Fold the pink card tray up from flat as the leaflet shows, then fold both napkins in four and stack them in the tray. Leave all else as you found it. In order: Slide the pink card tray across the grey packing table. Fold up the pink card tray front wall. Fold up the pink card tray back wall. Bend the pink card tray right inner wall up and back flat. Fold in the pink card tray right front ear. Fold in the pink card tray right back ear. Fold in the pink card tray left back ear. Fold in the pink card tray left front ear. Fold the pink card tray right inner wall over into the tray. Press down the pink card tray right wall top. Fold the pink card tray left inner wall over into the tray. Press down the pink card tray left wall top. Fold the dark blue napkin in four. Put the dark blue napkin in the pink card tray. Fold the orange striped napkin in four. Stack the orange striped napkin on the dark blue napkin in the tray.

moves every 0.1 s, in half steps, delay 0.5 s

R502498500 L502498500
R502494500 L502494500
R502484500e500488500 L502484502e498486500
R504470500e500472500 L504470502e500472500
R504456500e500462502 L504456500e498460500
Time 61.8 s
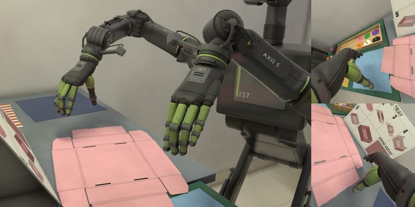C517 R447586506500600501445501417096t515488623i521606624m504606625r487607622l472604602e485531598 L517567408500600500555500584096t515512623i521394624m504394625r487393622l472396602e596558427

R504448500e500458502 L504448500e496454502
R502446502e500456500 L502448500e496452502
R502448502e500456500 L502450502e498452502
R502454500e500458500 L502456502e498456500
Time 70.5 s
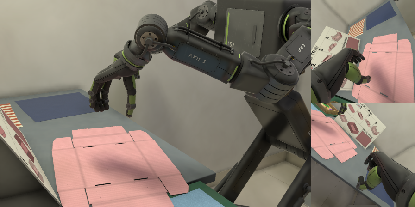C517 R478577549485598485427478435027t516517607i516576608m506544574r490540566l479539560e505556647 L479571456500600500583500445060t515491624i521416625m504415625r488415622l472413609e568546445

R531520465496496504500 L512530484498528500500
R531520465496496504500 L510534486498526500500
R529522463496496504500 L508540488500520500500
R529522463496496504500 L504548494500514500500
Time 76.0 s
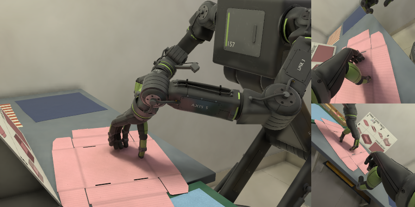C517 R497592524477594475437466430027t516517607i516576608m506544574r490540566l479539560e514583624 L488605474500600500565500424060t515491624i521416625m504415625r488415622l472413609e575564451

L504500516500496500500t500499501
L502500510
hold
hold
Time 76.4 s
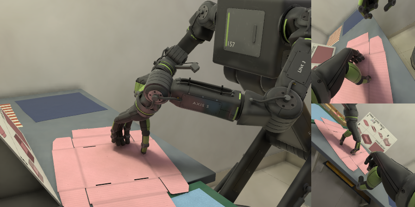C517 R497592524477594475437466430027t516517607i516576608m506544574r490540566l479539560e514583624 L489605480500600500569500427060t515491624i521415625m504415625r488415622l472413609e577566451

Lt502498500
L502500500
L502490500t502497500
L502480496
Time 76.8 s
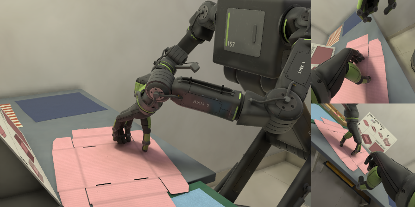C517 R497592524477594475437466431027t516517607i516576608m506544574r490540566l479539560e514583624 L490605483500600500570500429061t514492625i521415625m504415625r488415622l472413609e577567452

L493480480500504502500t501500499
L485488464500508502500t500501499
L479494455500508500500t499502500
L479498453500508500500
L479498453500508500500
L479498453500510500500
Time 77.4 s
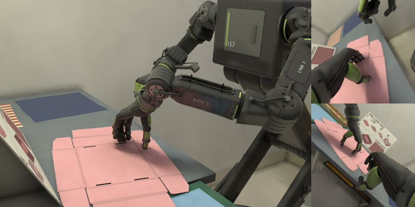C517 R497592524477594475437466431027t516517607i516576608m506544574r490540566l479539560e514583624 L490603483500600500570500429059t516489625i521415625m504415625r488415622l472413609e577567451

L479496453500510500500
L481496455498508502500
L485498462498506502500
L489498472500506500500
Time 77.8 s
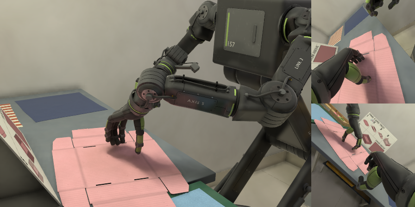C517 R497592524477594475437466431027t516517607i516576608m506544574r490540566l479539560e514583624 L485603473500600500565500424061t515491625i521415625m504415625r488415622l472413609e573563451

hold
L500496496
hold
hold
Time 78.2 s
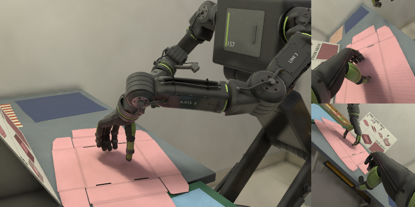C517 R497592524477594475437466431027t516517607i516576608m506544574r490540566l479539560e514583624 L481602463500600500560500420061t515491625i521415625m504415625r488415622l472413609e566557453

hold
Lt500505500i500493499m500497500
Lt499520498i500477495m500485498r500492499l500496499
Lt500535490i500469490m500469492r500477495l500488496
Lt500536484i500465483m500462485r500466489l498473485
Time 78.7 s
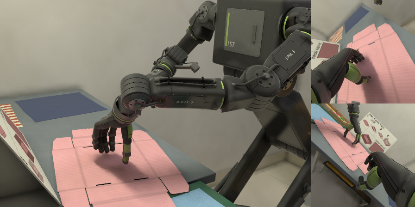C517 R497592524477594475437466431027t516517607i516576608m506544574r490540566l479539560e514583624 L479602460500600500559500419061t515491625i521415625m504415625r488415622l472413609e563554455

Lt499525485i500476486m500474488r500468487l498471481
Lt500512491m500485491r500480490l498476479
Lt501505495m500494496r500488492
Lt501502497
L502500500
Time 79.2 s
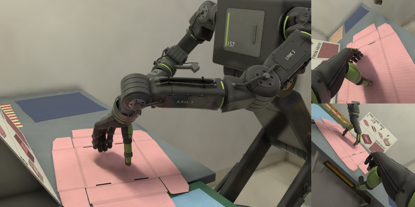C517 R497592524477594475437466430027t516517607i516576608m506544574r490540566l479539560e514583624 L479602460500600500559500419096t514511623i521394621m504399622r488405620l472408608e563554455

L502508500
L502516502
L502520502
L502518500
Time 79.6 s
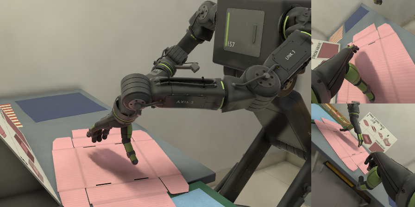C517 R497592524477594475437466430027t516517607i516576608m506544574r490540566l479539560e514583624 L479602460500600500559500419096t515536608i521370607m504371609r487372607l470376585e563554455

L502516500
L502512500
L502510500
L502506500
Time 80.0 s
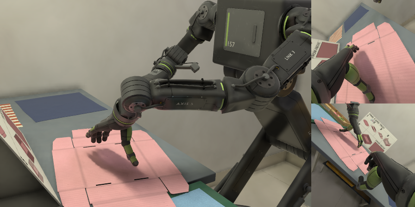C517 R497592524477594475437466431027t516517607i516576608m506544574r490540566l479539560e514583624 L479604460500600500559500419096t515537606i521370607m504370608r487369604l469375583e563555455

L502504500
L502504502
L502502506500498500500
L504502510
